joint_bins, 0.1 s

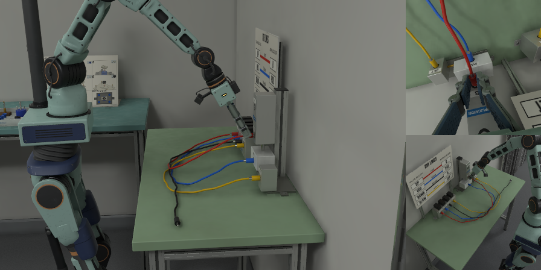R joints 46 35 30 106 -30 16 8, 604 -194 1025, 49 -5 -87, 11 99 0, 14. Torso joints 440. Base. Camera 225 -1653 1469, 15 94 -29, 99 -16 -1

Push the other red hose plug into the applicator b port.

128 128 128 128 128 129 128 0 128 128 128 128
